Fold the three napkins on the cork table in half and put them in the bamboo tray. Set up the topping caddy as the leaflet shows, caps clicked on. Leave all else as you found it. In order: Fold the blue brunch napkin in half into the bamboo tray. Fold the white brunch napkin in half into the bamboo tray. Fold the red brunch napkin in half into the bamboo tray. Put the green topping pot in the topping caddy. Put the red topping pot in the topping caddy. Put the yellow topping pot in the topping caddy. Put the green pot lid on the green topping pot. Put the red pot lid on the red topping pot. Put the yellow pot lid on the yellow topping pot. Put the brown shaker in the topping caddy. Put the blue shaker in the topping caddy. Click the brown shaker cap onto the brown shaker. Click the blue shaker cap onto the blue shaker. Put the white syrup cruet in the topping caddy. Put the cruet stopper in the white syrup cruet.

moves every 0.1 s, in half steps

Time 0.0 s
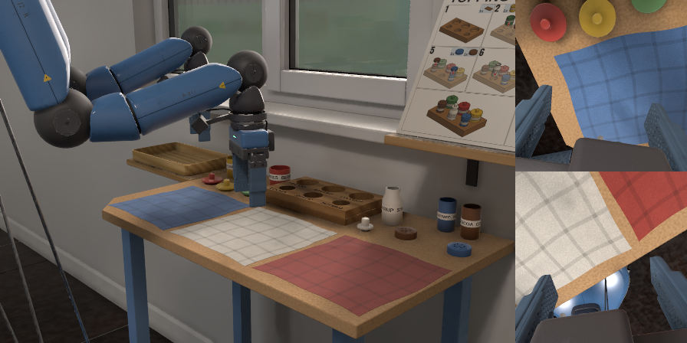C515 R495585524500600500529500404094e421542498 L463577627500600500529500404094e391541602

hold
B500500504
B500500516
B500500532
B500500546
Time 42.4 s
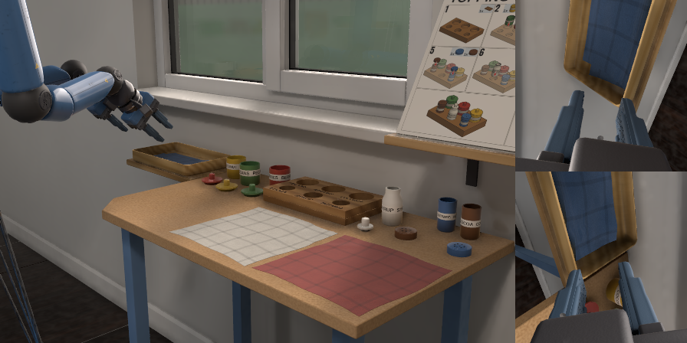C515 R434583675553569549551428547035e379544570 L403583710552572547447570451034e305545637

L539530534488498516500
L548538542485498519474
L548536542482500519500
L542536537482500519481
L534534529484500518500
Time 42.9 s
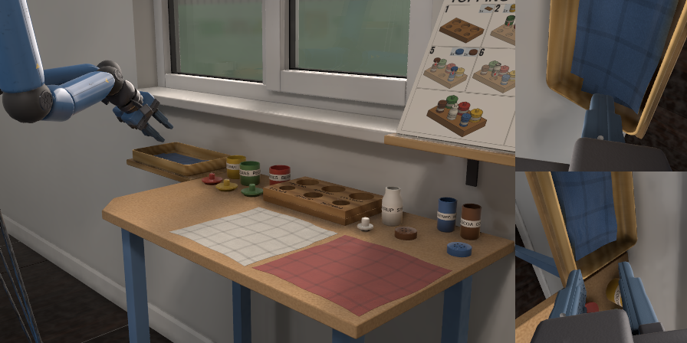C515 R435583675553569549551428547035e379544570 L415593721537586535437551441000e326539652

L526532522485500516500
L522532518486500515500
L520532516485500516500
L519530515485500516500
L515528514486500515500
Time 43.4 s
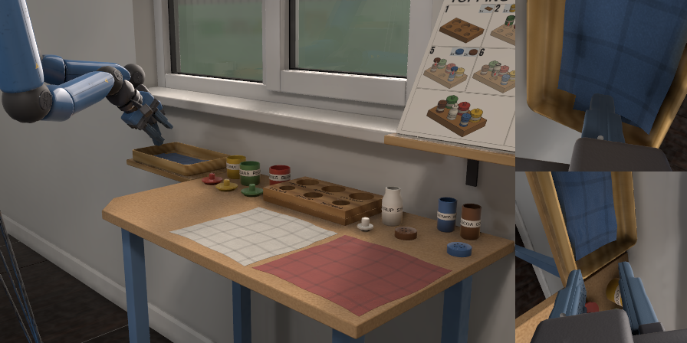C515 R434583675553569549551428547035e379544570 L421601726525594524431534436000e344528666

L510526510489500512500
L507522507490500510500
L506518505492500509500
L503512503495500506500
hold
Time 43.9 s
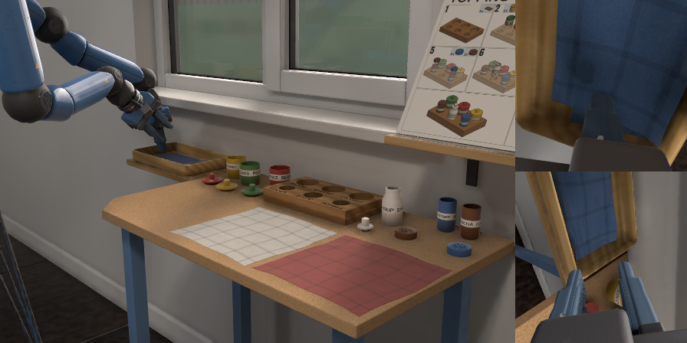C515 R434583675553569549551428547035e379544570 L423607728517597516429523434000e359508678

L497502497
hold
hold
hold
hold
L499502499
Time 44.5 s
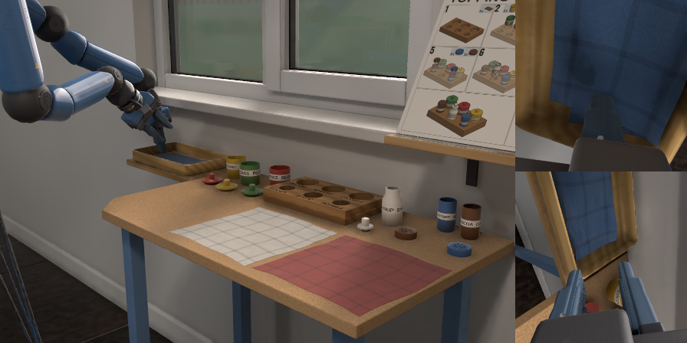C515 R434583675553569549551428547035e379544570 L423607728516597515429522434000e360507678

hold
hold
hold
L500502500503500497500
L503504500505500494500
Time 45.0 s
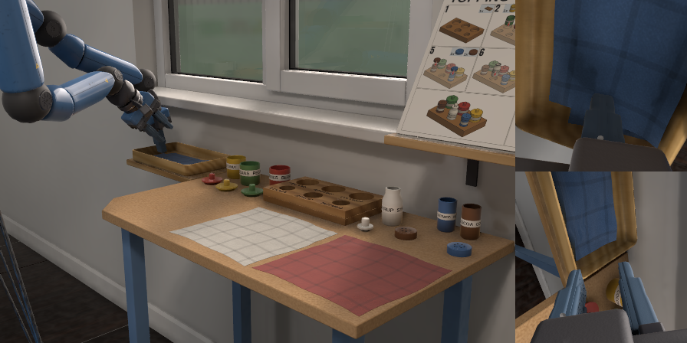C515 R435583675553569549551428547035e379544570 L423608728518597517429524434000e358510677

L503508500508500491500
L503506500510500490500
L501508499511500488500
L501508499512502487500
L501506499510502490500
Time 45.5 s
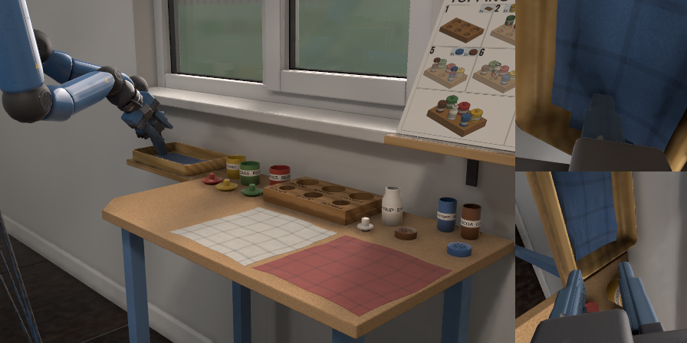C515 R434583675553569549551428547035e379544570 L423610727527593526432537437000e349522670

L501502499507500493500
hold
L500502500
hold
hold
hold
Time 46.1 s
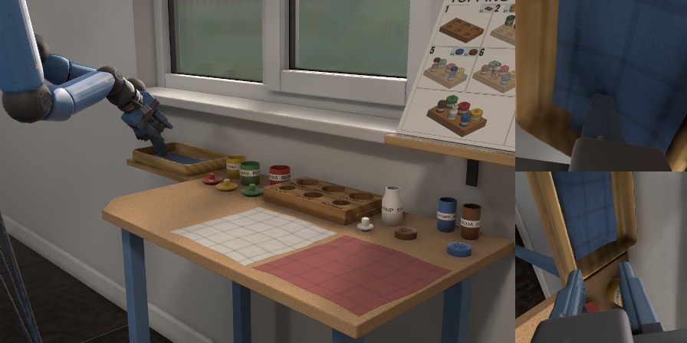C515 R435583675553569549551428547035e379544570 L424610727530591528433540438000e348524668

L500502500
L501504501
L501504501
hold
L501500501
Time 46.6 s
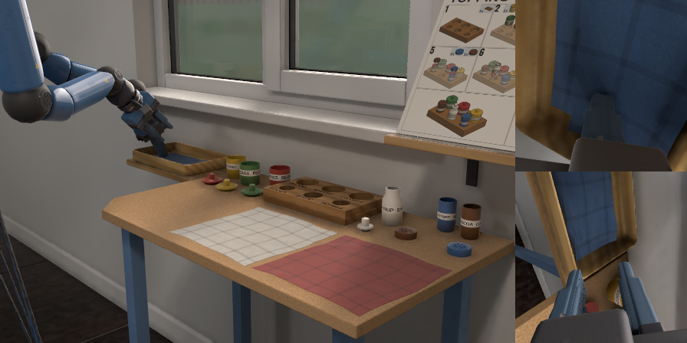C515 R435583675553569549551428547035e379544570 L424611728530591528433540438000e348523669

L500502500
L500502500
L500502500
hold
hold
hold
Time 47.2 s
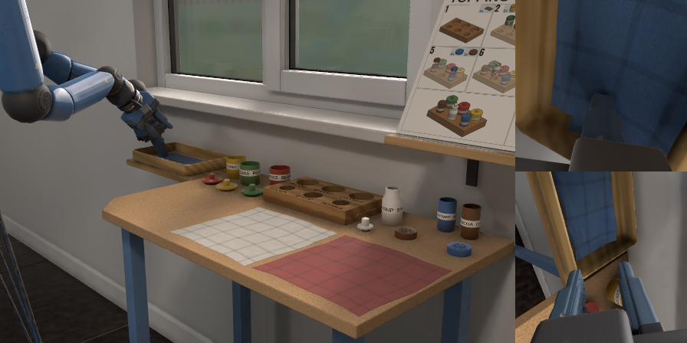C515 R434583675553569549551428547035e379544570 L424611728530591528433541438000e349522669

L496502499
L491502497
L489502498
L487502496
L487502496
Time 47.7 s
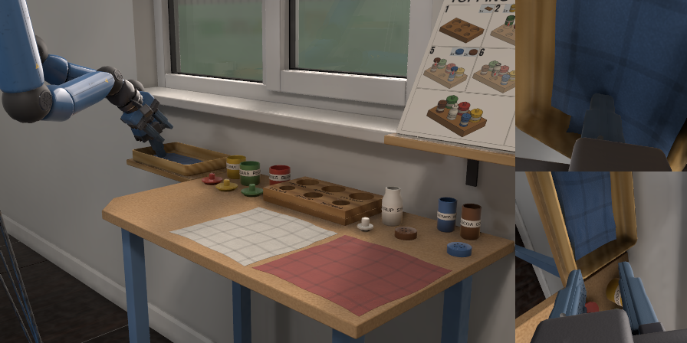C515 R435583675553569549551428547035e379544570 L423611728530591528433541438000e346525668

L489502498
L489502498
L489502498
L487502499
L487502499
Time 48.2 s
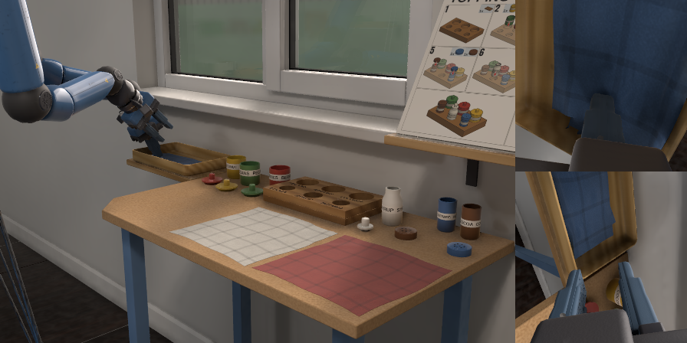C515 R435583675553569549551428547035e379544570 L420611727530591528433541438000e343528666

L487502496
L489502498
L493502499
hold
hold
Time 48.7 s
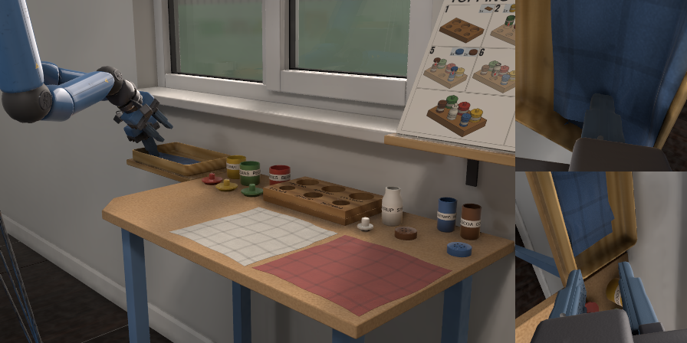C515 R434583675553569549551428547035e379544570 L418611726530591528433541438000e341530665

L504502501
L510502501
L513502501
L513502501
L514502502
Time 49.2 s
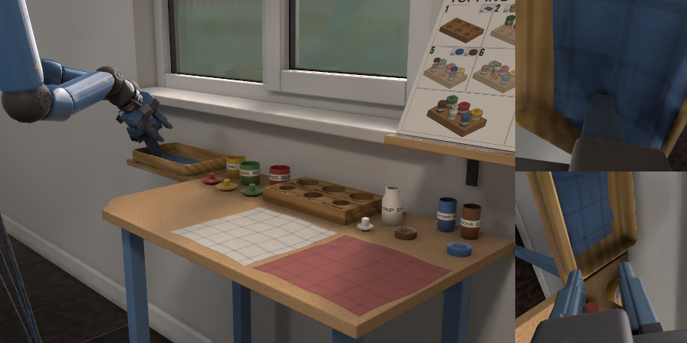C515 R434583675553569549551428547035e379544570 L420611727530591528433541438000e343528666

L514502502
L513502501
L513502501
L514502502
L514502502
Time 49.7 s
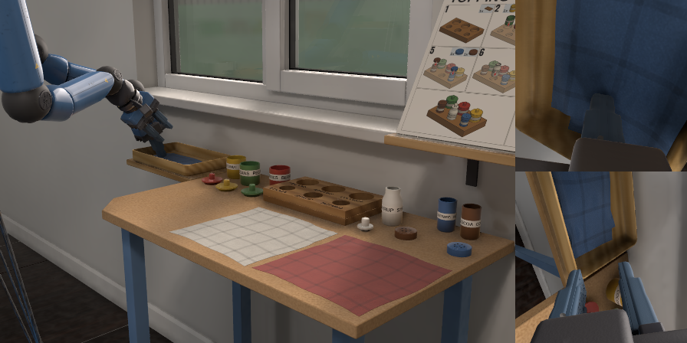C515 R434583675553569549551428547035e379544570 L423611727530591528433541438000e348524668

L513502501
L513502501
hold
hold
hold
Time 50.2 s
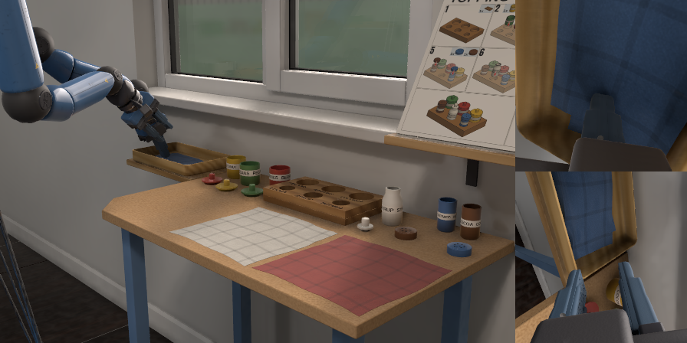C515 R434583675553569549551428547035e379544570 L426611728530591528433540438000e351520670

L503494503503500497500
L503486506504500493500
L505478510508500488500
L508478512512500487500
L512480517512500487500
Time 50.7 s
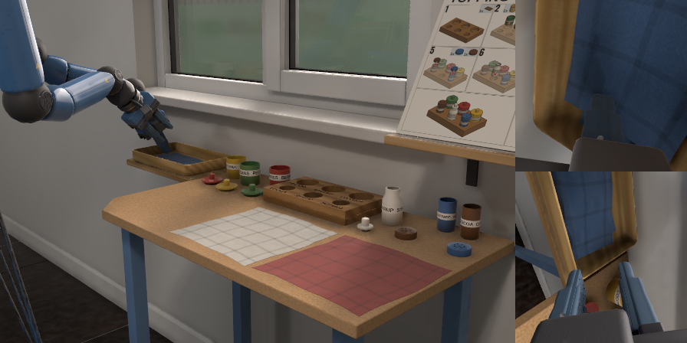C515 R435583675553569549551428547035e379544570 L427608729535588532436547440000e346526667

L513484521512500487500
L513492521511500488500
L512496517507500493500
L507496510504500496500
hold
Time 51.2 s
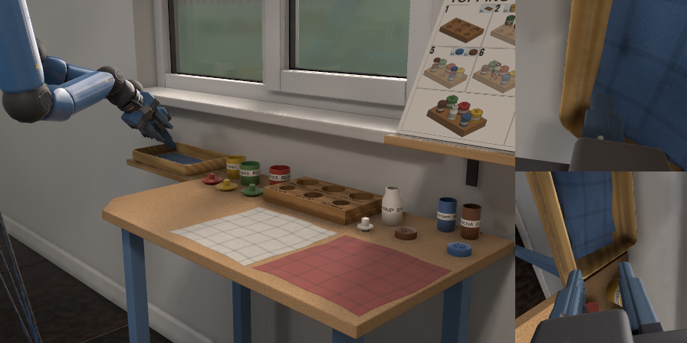C515 R435583675553569549551428547035e379544570 L430605734543581540441559445000e346526667

hold
hold
hold
hold
R500498500e501512501 L500498500e494518495
